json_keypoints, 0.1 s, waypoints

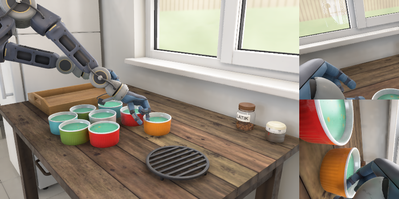R 471 -688 815, -37 -42 -83, 69 -72 5, 9, tips 13 24 104, 13 54 105, 5 37 63, -8 34 56. L 630 -557 896, -26 -67 -70, -78 57 -26, 9, tips 13 -24 105, 13 -54 105, 5 -37 62, -9 -33 56. Camera -392 -784 1159, 95 8 -29, 9 -100 0
{"right": {"points": [515.6, -638.2, 914.2, 460.7, -678.0, 814.2, 480.7, -698.9, 815.7], "thumb": [12.8, 23.9, 104.2], "index": [12.6, 54.2, 105.1], "middle": [5.1, 36.7, 62.6], "ring": [-8.4, 33.6, 55.6]}, "left": {"points": [660.2, -477.1, 980.4, 618.4, -548.8, 892.5, 640.8, -565.3, 900.1], "thumb": [12.8, -23.9, 104.7], "index": [13.2, -53.9, 105.3], "middle": [4.8, -36.7, 62.3], "ring": [-8.6, -33.3, 55.7]}}

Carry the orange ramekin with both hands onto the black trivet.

{"right": {"points": [499.1, -617.3, 914.6, 444.4, -657.2, 814.6, 463.6, -677.3, 816.0], "thumb": [12.9, 22.8, 104.8], "index": [13.6, 51.7, 105.1], "middle": [5.0, 36.5, 62.8], "ring": [-8.2, 33.7, 55.9]}, "left": {"points": [660.1, -477.1, 980.3, 618.1, -548.5, 892.3, 640.9, -565.4, 900.0], "thumb": [12.8, -23.3, 104.8], "index": [13.1, -54.4, 105.3], "middle": [5.9, -36.7, 62.4], "ring": [-8.6, -33.4, 56.1]}}
